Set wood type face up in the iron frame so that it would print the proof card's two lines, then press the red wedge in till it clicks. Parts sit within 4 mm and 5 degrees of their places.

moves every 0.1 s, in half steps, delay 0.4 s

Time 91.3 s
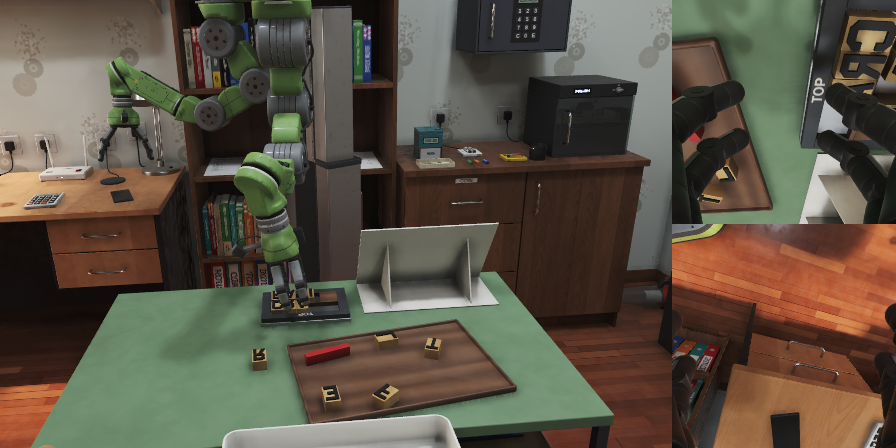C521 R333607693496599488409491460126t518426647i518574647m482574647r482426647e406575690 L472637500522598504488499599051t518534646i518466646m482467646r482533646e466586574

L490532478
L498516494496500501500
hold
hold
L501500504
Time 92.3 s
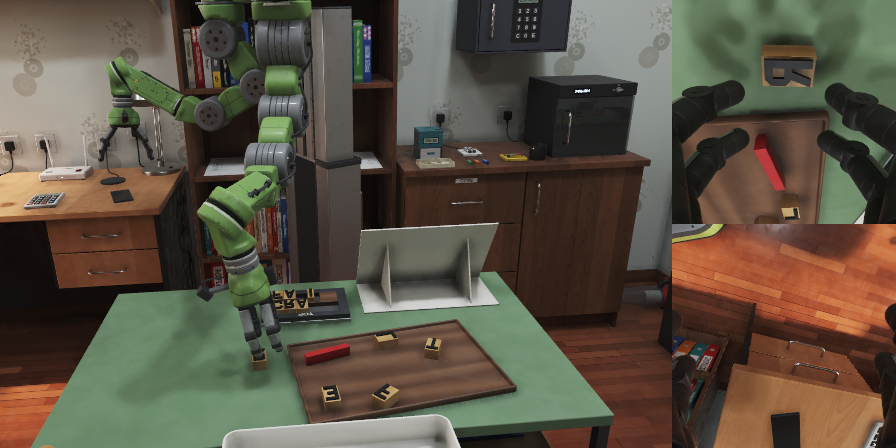C521 R333607693496599488409491460126t518426647i518574647m482574647r482426647e406575690 L464645481521598503486500599051t518534646i518466646m482467646r482533646e462582556

L501510502
hold
hold
hold
Lt500496500i500505500m500505500r500496500
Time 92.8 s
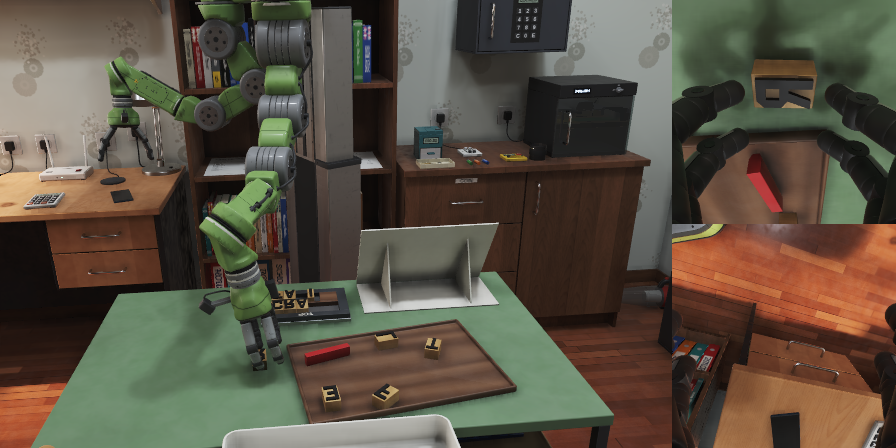C521 R333607693496599488409491460126t518426647i518574647m482574647r482426647e406575690 L464652482521598503486500599051t518534646i518466646m482467646r482533646e462584557

hold
Li500505500r500496500
Lt500496500i500505500m500505500r500496500
Li500505500r500496500
Lt500496500
Lt500497500i500507499m500506499r500494499
Lt500485496i500523492m500522492r500479493
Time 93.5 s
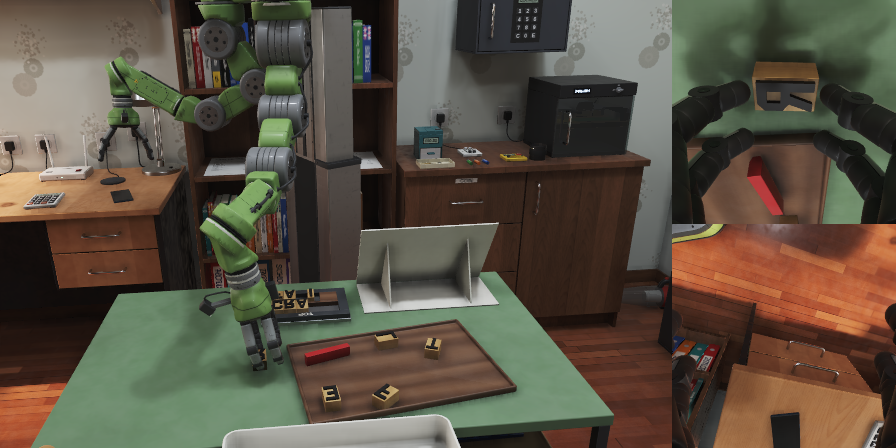C521 R333607693496599488409491460126t518426647i518574647m482574647r482426647e406575690 L464652482521598503486500599042t518529646i518472646m482472646r482528646e462584557

Lt500475490i500536483m500534483r500466484
Lt500477491i500533485m500527487r500473488
Lt500479493i500528489m500509497r500490497
Lt500485496i500520494m500500503r500500502
L501488502t500489498i500515496m500496504r500504503
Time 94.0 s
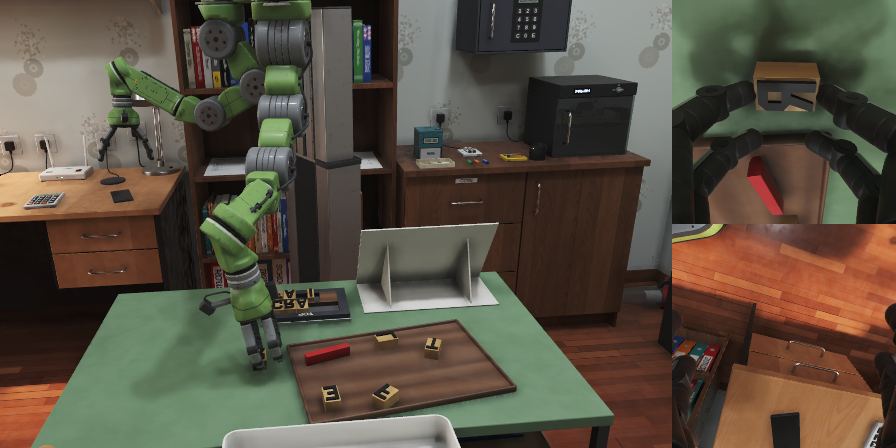C521 R333607693496599488409491460126t518426647i518574647m482574647r482426647e406575690 L464652482521598503486500599035t518527646i518476646m482487643r482515643e462584557

L501468502t500492498i500512497m500493503r500507503
L509450518t500493499i500509498m500492503r500509503
L522442546t500494499i500507499m500491503r500509503
L539450577500502500500t500495499i500506499m500493502r500507502
L550462598t500496499i500505499m500494501r500505501
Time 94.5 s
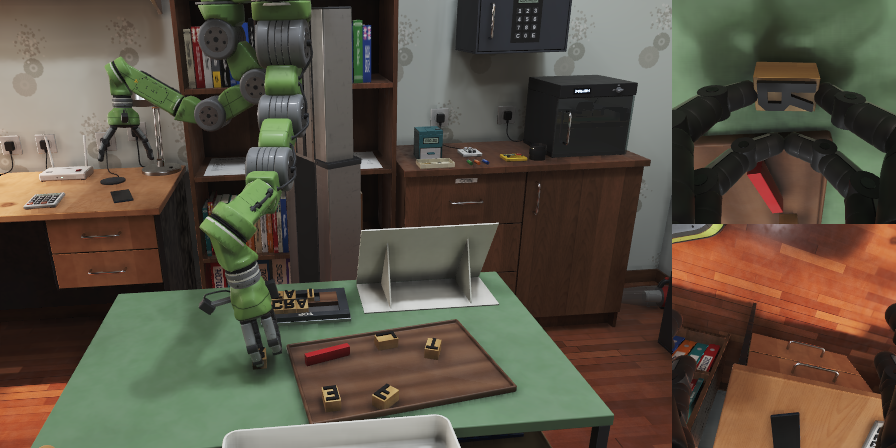C521 R333607693496599488409491460126t518426647i518574647m482574647r482426647e406575690 L464649482521598503486500599035t518526647i518476646m482492642r482509642e462584557

L558474611502502499500t500497499m500496501r500504501
L558482613504502499500i500505499m500497501r500504501
L558490613504502499500i500504499m500498501
L558496613504502499500t500497499
L558502613502502499500m500498500
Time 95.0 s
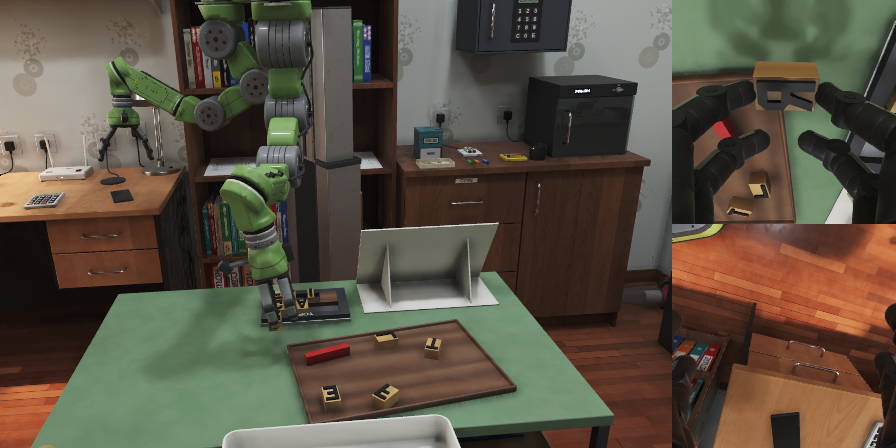C521 R333607693496599488409491460126t518426647i518574647m482574647r482426647e406575690 L474638501520598501488502599036t518527647i518474647m482481645r482519645e467588577

L558508611502502499500r500501500e497498606
L550520597503502497500m500499500e490496589
L534534566503502497500t500495499i500507498m500502499r500498499e489502561
L518540537t500494499i500509498m500505499r500495499
L505536513t500493499i500510498m500506499r500494499
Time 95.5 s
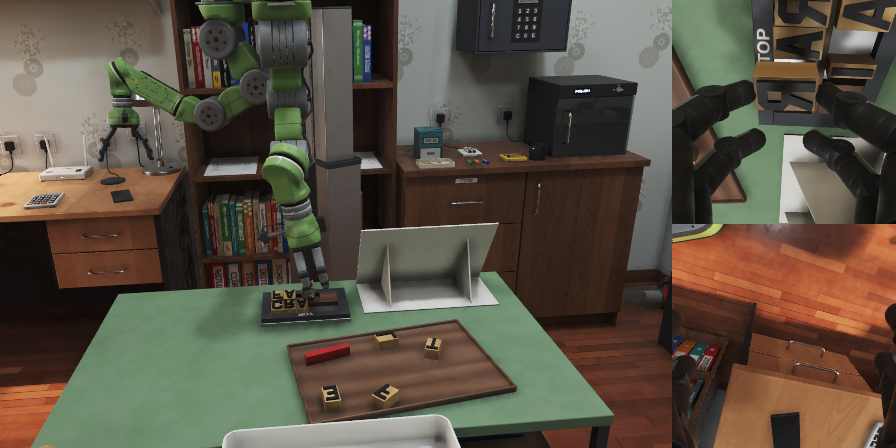C521 R333607693496599488409492460126t518426647i518574647m482574647r482426647e406575690 L488637530520598500490501600037t518527647i518474647m482479646r482522646e469590605

L496526501
L489514499t500495499i500508498m500501500r500499500
L485506500i500506499m500498501r500502501
L484500500t500496499i500505499m500496501r500504501
L481498499t500497499r500504501
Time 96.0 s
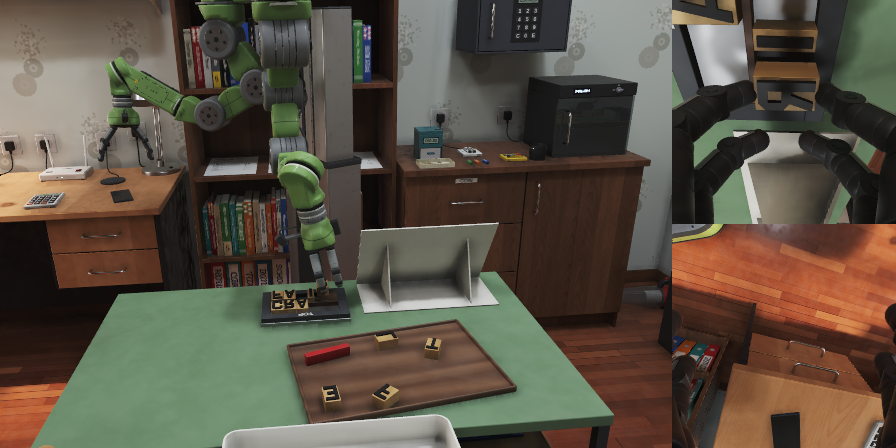C521 R333607693496599488409491460126t518426647i518574647m482574647r482426647e406575690 L492645539521598502491500600036t518526647i518475647m482484645r482517645e467591614

L481498499i500504499m500497500
L485500500r500502500
L494500500t500497499m500498500r500502500
hold
Li500504499
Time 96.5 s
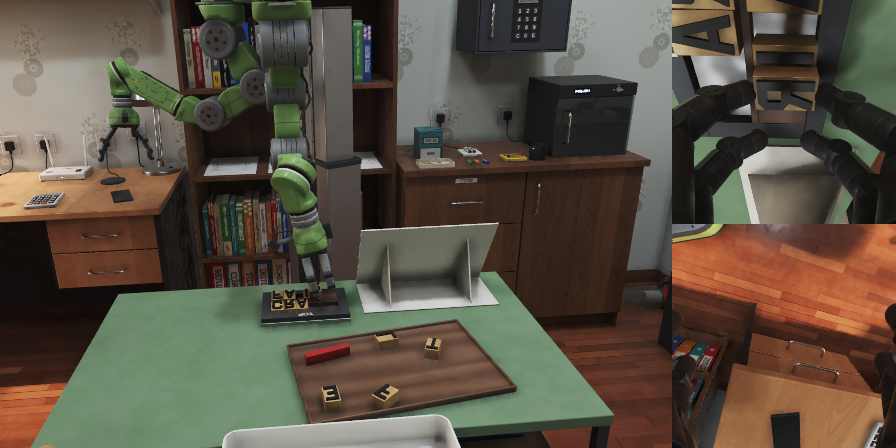C521 R333607693496599488409491460126t518426647i518574647m482574647r482426647e406575690 L487646539521598502491500600037t518527647i518474647m482480646r482521646e468591614

hold
Lt500496499i500506498m500501500r500499500
Li500507498m500503499r500497499
L502502499t500495499
Lm500502500
hold
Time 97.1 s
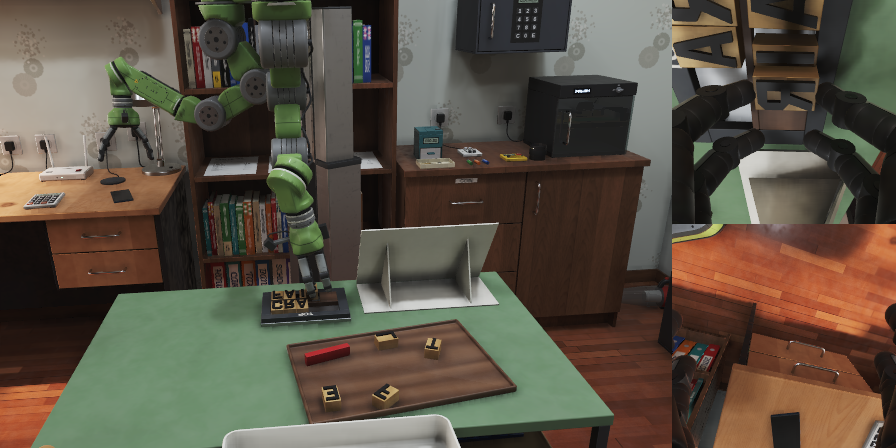C521 R333607693496599488409491460126t518426647i518574647m482574647r482426647e406575690 L487646539521598502491500600037t518527647i518474647m482479646r482522646e468591614

L500500500t500496499i500506499m500499501r500501501
Lt500497499i500505499
Li500504499m500498500r500502500
L500498500m500498500r500502500
L499498498500502500500
L500502500t500496499i500506499m500501500r500499500
L502508499t500494499i500509498m500504499r500496499
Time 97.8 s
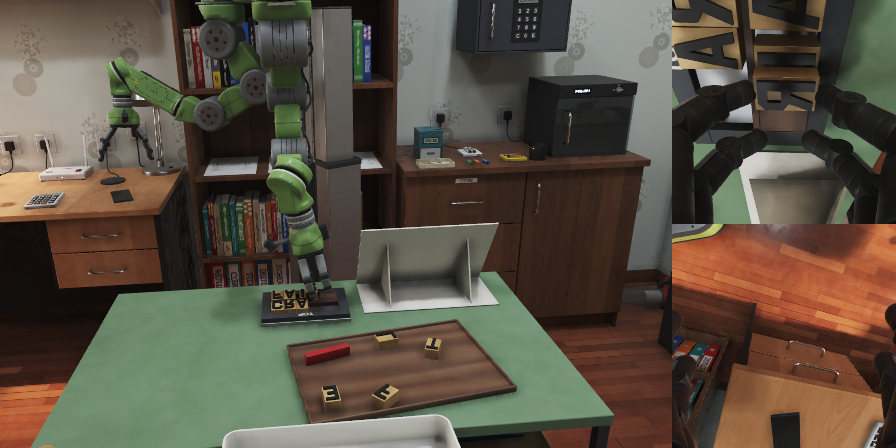C521 R333607693496599488409491460126t518426647i518574647m482574647r482426647e406575690 L487646539521598502491500600037t518527647i518474647m482480646r482522646e468591614

L502510499t500493499i500510498m500505499r500494499
L500512500r500496499
L501510502t500495499i500507498m500501500r500499500
Lt500496499m500498501r500502501
L502504501i500505499m500497501r500503501
Lt500497499i500505499m500496501r500504501
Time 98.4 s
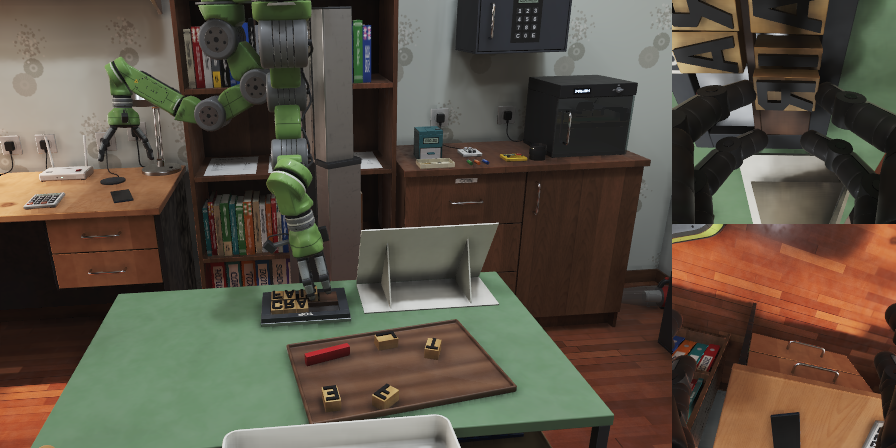C521 R333607693496599488409491460126t518426647i518574647m482574647r482426647e406575690 L487648539521598502492500600036t518526647i518475647m482483645r482518645e468592614

Lt500498500i500503500m500496501r500504501
L502500499500500500500
hold
hold
hold
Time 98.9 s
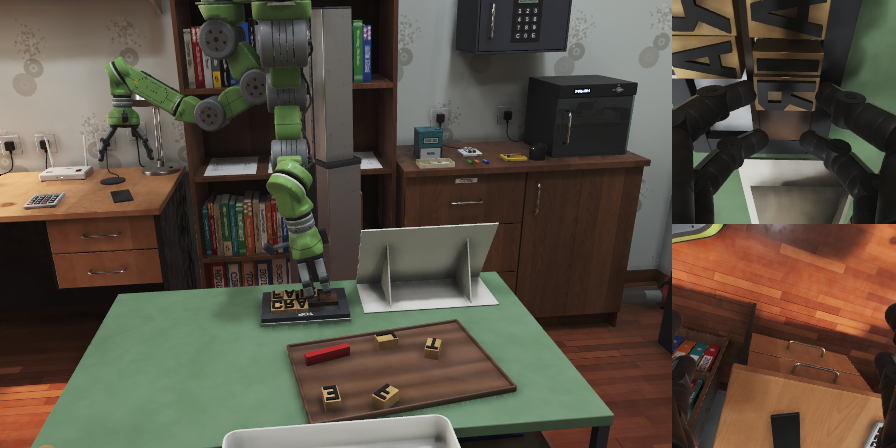C521 R333607693496599488409491460126t518426647i518574647m482574647r482426647e406575690 L487648539521598501492500600036t518527647i518475647m482480646r482521646e468592614

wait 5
Lt500499500i500501500
Lt500501500i500499500
Lm500499500r500501500
Lt500502500i500498500m500498500r500502500
Lt500503500i500498500m500497500r500503500
Lt500505500i500497500m500496500r500504500
Lt500508500i500494500m500490500r500509500
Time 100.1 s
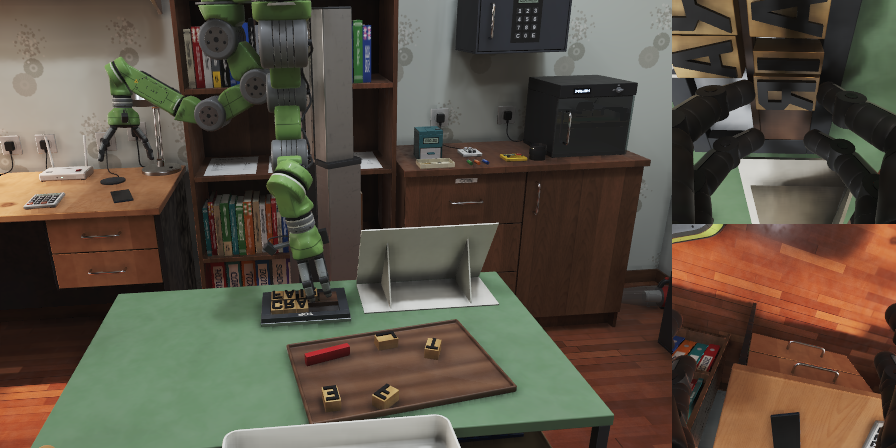C521 R333607693496599488409491460126t518426647i518574647m482574647r482426647e406575690 L487648538521598501492500600039t518528647i518473647m482478647r482523647e468592614

Lt500507499i500495499
Lt500506499
Lt500502499
L500490500t500497500
L501476502t500496500
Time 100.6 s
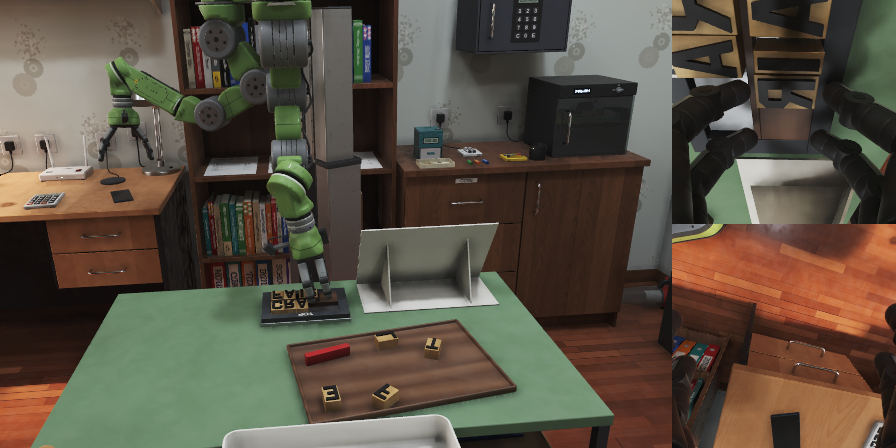C521 R333607693496599488409491460126t518426647i518574647m482574647r482426647e406575690 L487648538521598501492500600053t518536647i518468647m482469647r482532647e468592614

L504464493502512499500
L510458477505530497500t500498500
L514462459511550493500
L517472446514564490500
L519482439516572490500
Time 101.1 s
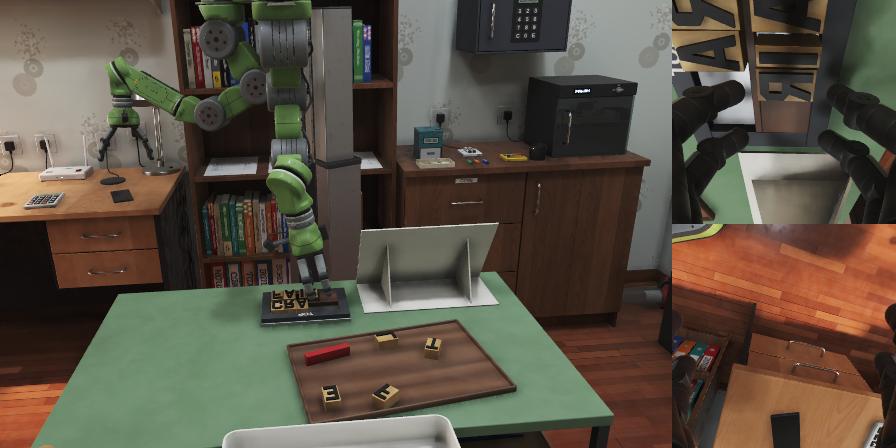C521 R333607693496599488409491460126t518426647i518574647m482574647r482426647e406575690 L487644538521598501495500600052t518534646i518467646m482467647r482533647e468591614

L523486438515576488500
L521488439517576487500
L521490439517576487500
L521492439517576487500
L522494441519574487500
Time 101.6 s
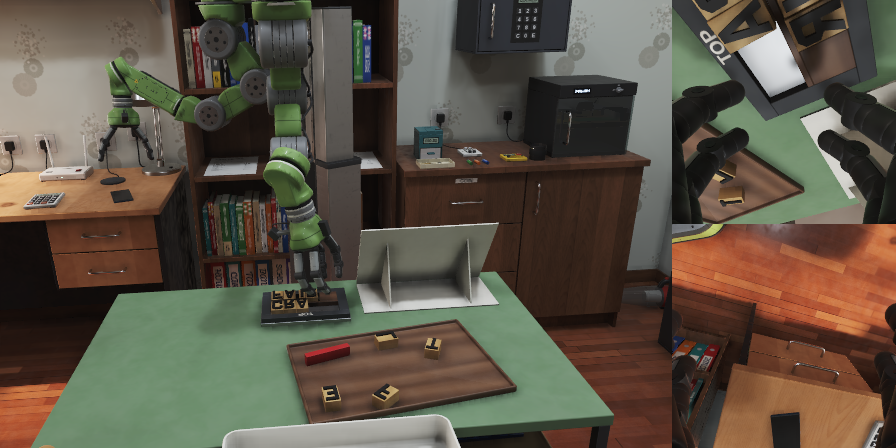C521 R333607693496599488409491460126t518426647i518574647m482574647r482426647e406575690 L492637523530595498555484582050t518533646i518467646m482467647r482533647e469588601

L522494441519574485500e502486460
L522494441521574484500e503486462
Re500502500 L520494441520574482500e503486462
L520496441520574482500
L521498439522574482500
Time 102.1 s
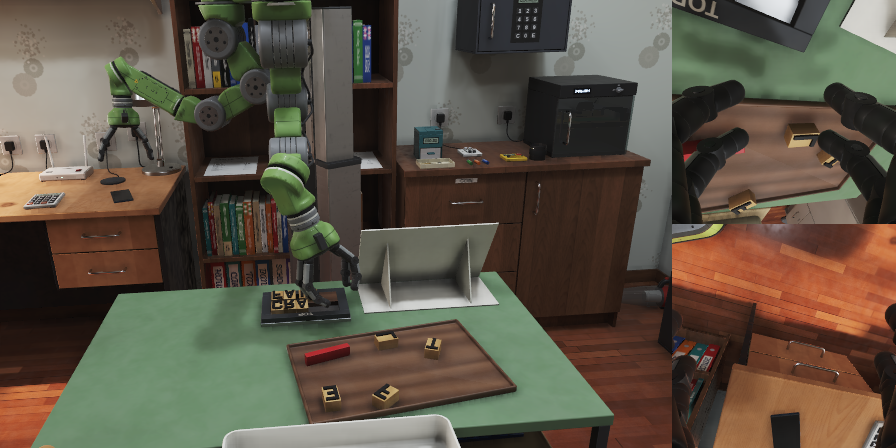C521 R333607693496599488409491460126t518426647i518574647m482574647r482426647e406575690 L497636508538592493588467533050t518533646i518467646m482467647r482533647e470585589

L522498441522572480500
L522498441521572478500
L522498441523572477500
L522500441523570477500
L522500441523570476500
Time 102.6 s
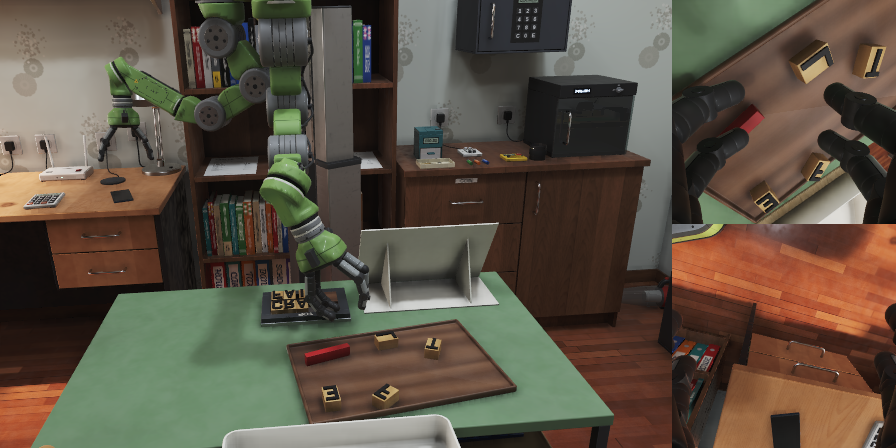C521 R333607693496599488409491460126t518426647i518574647m482574647r482426647e406575690 L503635492545588485581453465050t518533646i518467646m482467647r482533647e470582578

L522502441524570475500
L522500441524570473500
L522502441523568471500
L522504441523568471500
L524504440525568469500
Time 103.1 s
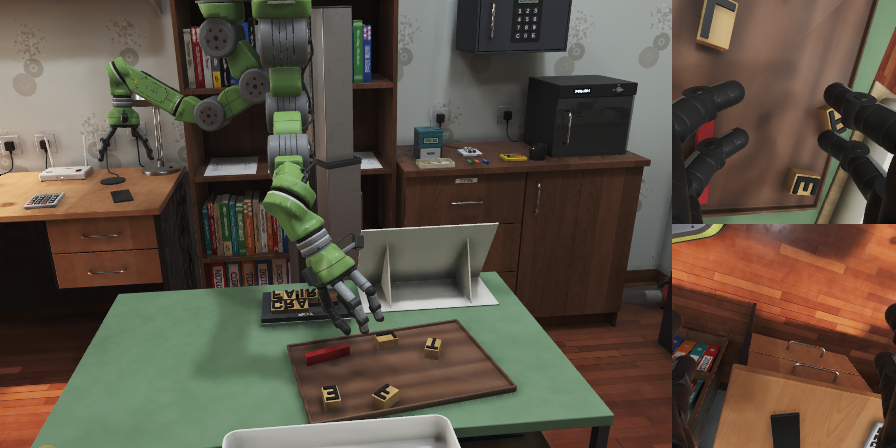C521 R333607693496599488409491460126t518426647i518574647m482574647r482426647e406575690 L509635475550583474531455416050t518533646i518467646m482467647r482533647e472579568

L524506440524568467500
L522510443522564467500
L521512445522562467500
L516520457518550473500
L509528473510532483500
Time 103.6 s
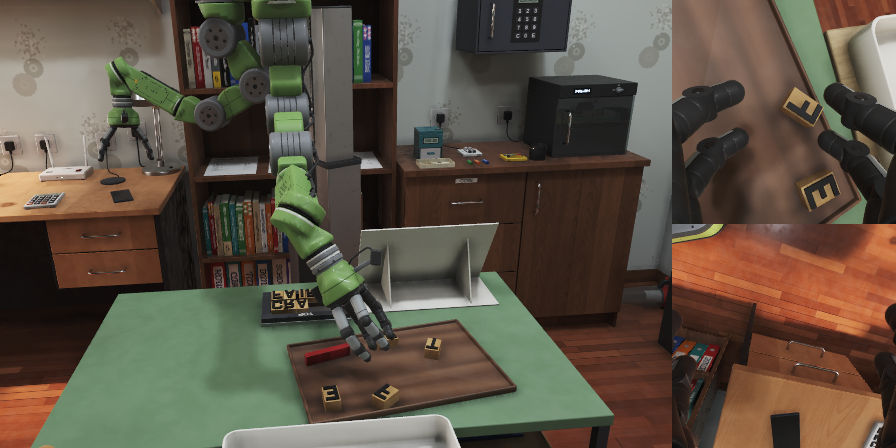C521 R333607693496599488409491460126t518426647i518574647m482574647r482426647e406575690 L515636458552577462466478409050t518533646i518467646m482467647r482533647e474576558

L506524490504514493500
L504510499499506498500
hold
hold
hold
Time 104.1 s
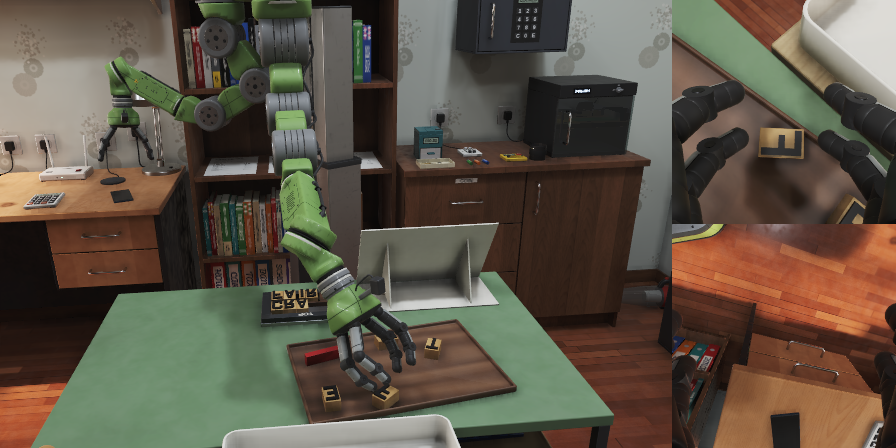C521 R333607693496599488409491460126t518426647i518574647m482574647r482426647e406575690 L518642448551572454433500426050t518533646i518467646m482467647r482533647e476574550

hold
hold
L499498504
hold
hold
hold
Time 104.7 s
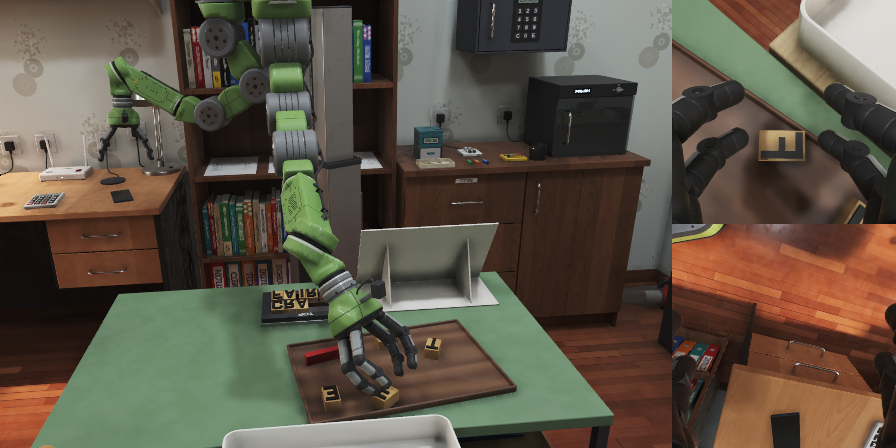C521 R333607693496599488409491460126t518426647i518574647m482574647r482426647e406575690 L518642448551572453432500427050t518533646i518467646m482467647r482533647e476574551

L501500502
L502510501
L502522501
L503528503
L501524502
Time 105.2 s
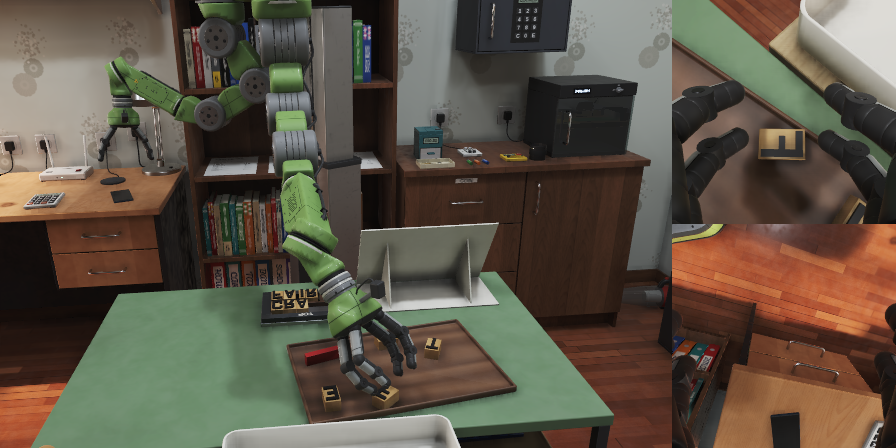C521 R333607693496599488409491460126t518426647i518574647m482574647r482426647e406575690 L518642448551572453432500426051t518533646i518467646m482467647r482533647e476574551

L501514502
hold
hold
hold
hold
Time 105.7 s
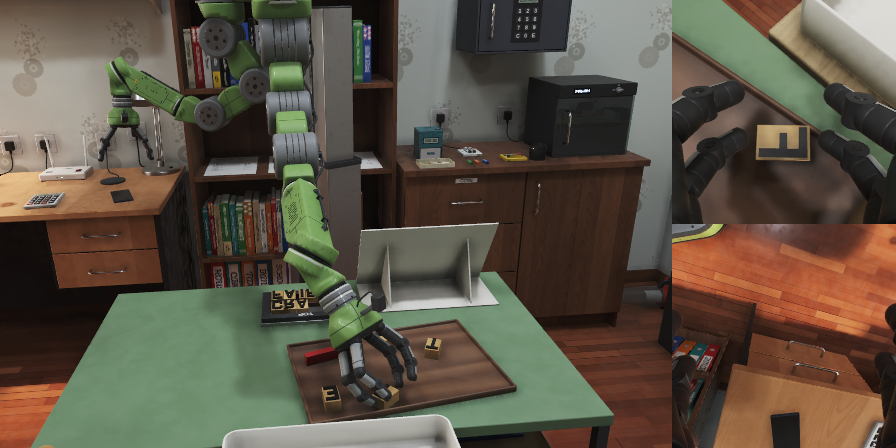C521 R333607693496599488409491460126t518426647i518574647m482574647r482426647e406575690 L518648448551572453432500426050t518533646i518467646m482467647r482533647e476575549

hold
Lt500495500i500505500m500505500r500495500
hold
Li500505500m500505500r500495500
Lt500495500i500505500m500505500r500495500
Lt500498499i500504499m500504499r500496499
Lt500488497i500518495m500518495r500482495
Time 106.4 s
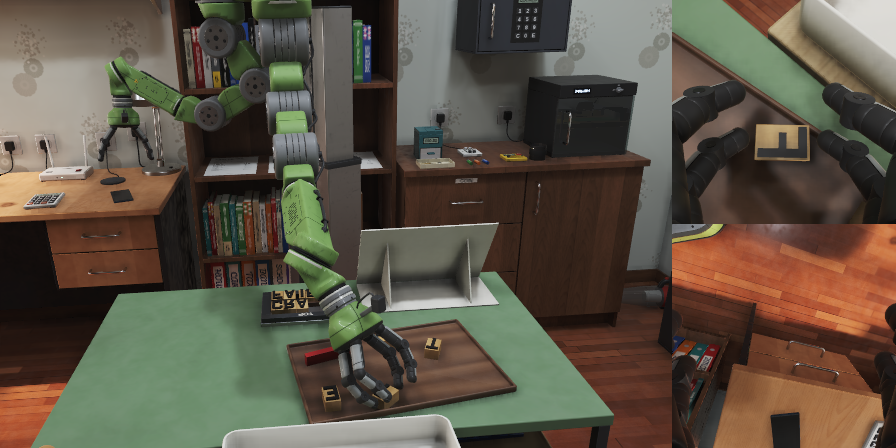C521 R333607693496599488409491460126t518426647i518574647m482574647r482426647e406575690 L518648448551572453432500426043t518529646i518470647m482471647r482529647e476575549

Lt500480492i500530488m500531487r500469487
Lt500478492i500530487m500534485r500466485
Lt500508503i500488504m500501500r500500501
Lm500500501r500500501
hold
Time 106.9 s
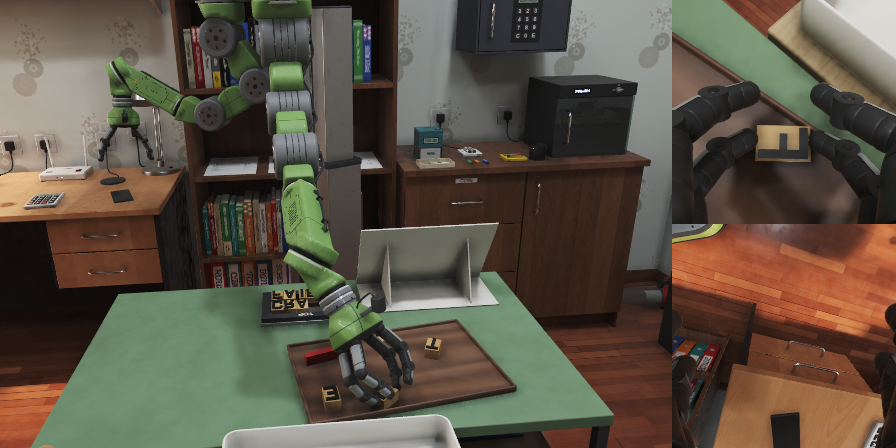C521 R333607693496599488409491460126t518426647i518574647m482574647r482426647e406575690 L518648448551572453432500426014t518516643i518487642m482475646r482525646e476575549

Lr500498500e499512502
Li500497501m500503500r500497500
L501494504e498518509
L501474502m500504499e497514513
L498456509500498500500m500504499r500496499e495510520
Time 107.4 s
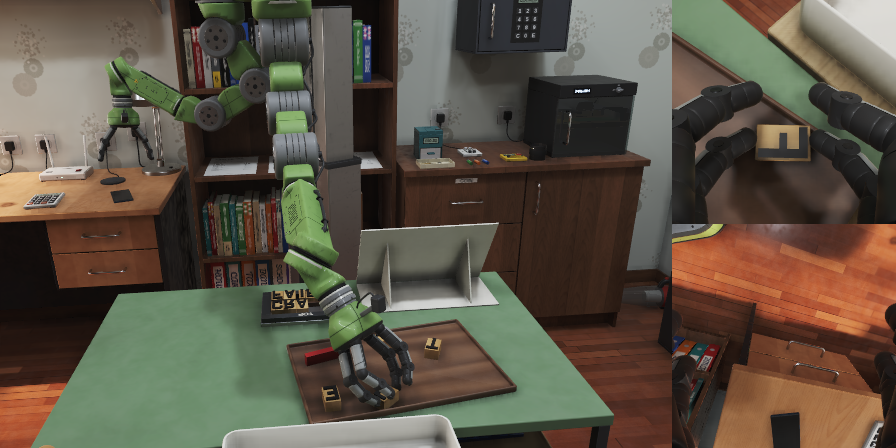C521 R333607693496599488409491460126t518426647i518574647m482574647r482426647e406575690 L518648448551572453432500426032t518524646i518476646m482473647r482527647e476576549

L494438524499496498500e492508533
L486440549500490500500m500504499
L477454578500480500500m500505499r500495499
L470472601500472500500
L467486612499468498500
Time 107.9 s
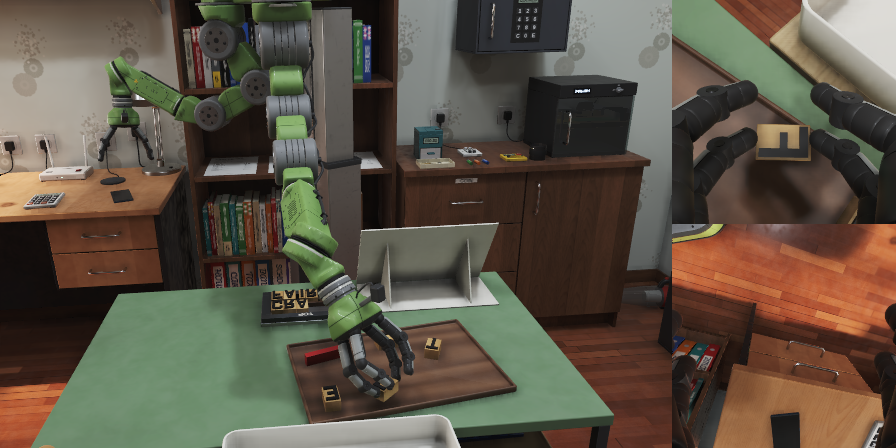C521 R333607693496599488409492460126t518426647i518574647m482574647r482426647e406575690 L517639451552572454434500425033t518524646i518475647m482474647r482526647e475579554

L465494612501464498500r500494498
L465498612502464499500m500506498
L467500612502462499500
L467502612502462499500
L467504610502462499500m500507498r500494498
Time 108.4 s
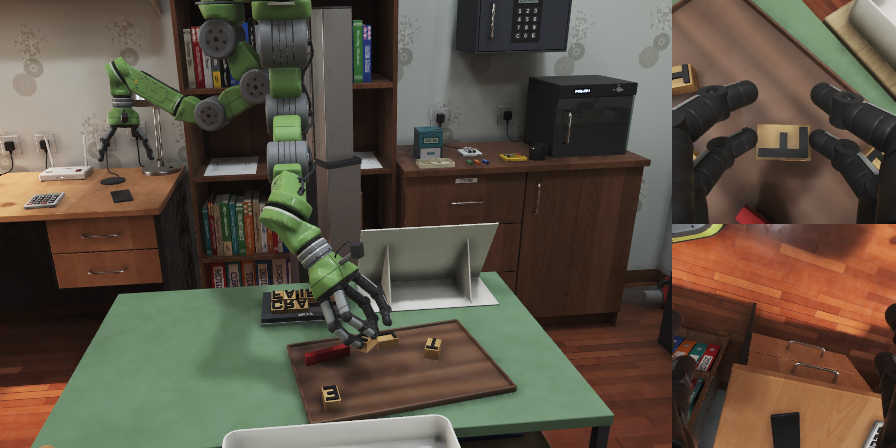C521 R333607693496599488409491460126t518426647i518574647m482574647r482426647e406575690 L509633478562572468454499411033t518524646i518475647m482474647r482526647e470585573

L467506610502462499500m500507499r500493498
L467508612502462499500
L469512609502462499500
L470516601502464499500m500508498
L477524578502472499500r500493499
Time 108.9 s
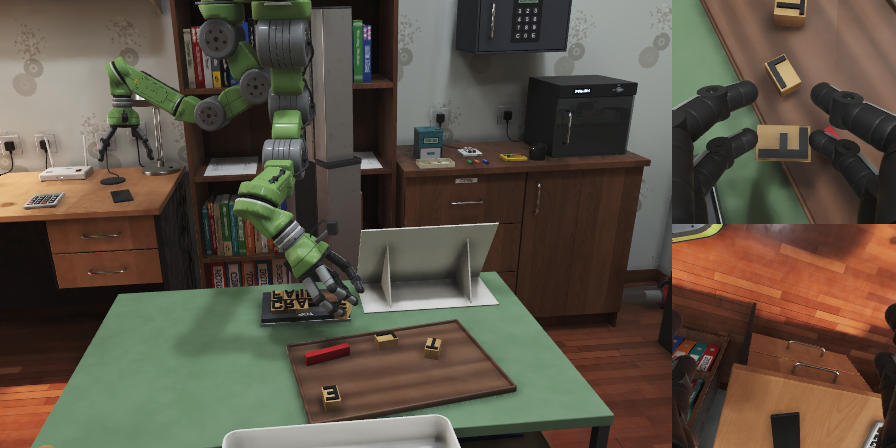C521 R333607693496599488409491460126t518426647i518574647m482574647r482426647e406575690 L500634504568572486481499402033t518524646i518475647m482474647r482526646e467586589

L486532551502480499500r500492499
L496536526m500508498
L500530508
L501518502r500491498
Lm500509498
